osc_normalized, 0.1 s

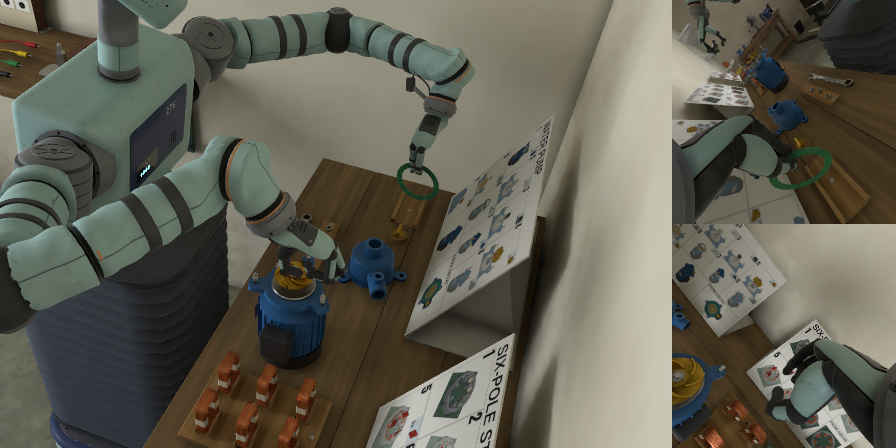R 478 -238 266, 0 -1 -100, 99 14 0, 11, tips 14 23 91, 14 56 91, 6 36 62. L 526 266 123, 0 1 -100, 7 100 1, 0, tips 12 -33 105, 18 -42 105, 3 -41 105. Base. Camera 668 -839 938, -19 72 -67, 94 32 8

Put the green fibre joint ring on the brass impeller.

[0.000, 0.000, 0.000, 0.000, 0.000, 0.000, 0.72, 0.000, 0.000, 0.000, 0.000, 0.000, 0.000, 0.000, 0.000, 0.000, 0.001, 0.004, 0.055, 0.001, -0.001, 0.015, 1.00, -0.001, -0.014, 0.000, 0.001, 0.006, 0.003, -0.001, 0.013, -0.001, 0.000, 0.000, 0.000]
